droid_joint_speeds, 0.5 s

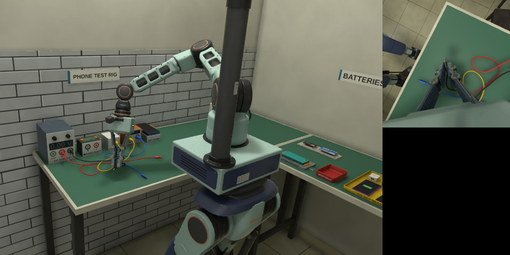R joints 31 75 63 106 -60 54 -76, 423 188 71, -23 24 -94, 73 68 0, 9. Torso joints 400. Base. Camera -620 714 657, 71 -61 -34, -63 -77 8

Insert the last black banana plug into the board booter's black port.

[0.06, -0.13, -0.06, 0.07, 0.00, -0.30, 0.63, 1.00, -0.003, 0.000, 0.000, 0.000]
